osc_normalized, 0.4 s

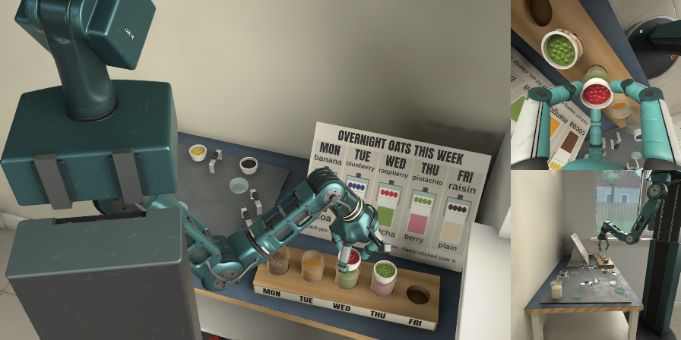R 216 -431 931, 0 0 -100, 1 100 0, 47, tips 0 -31 152, 29 17 152, -27 16 152. Base. Camera -588 -162 2012, 71 -5 -70, -9 -100 -2

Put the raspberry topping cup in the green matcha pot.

[0.002, -0.004, -0.057, 0.000, 0.000, 0.000, 0.56, 0.000, 0.000, 0.000, 0.000, 0.000, 0.000, 0.000, 0.000, 0.000, 0.000, 0.000, 0.000]
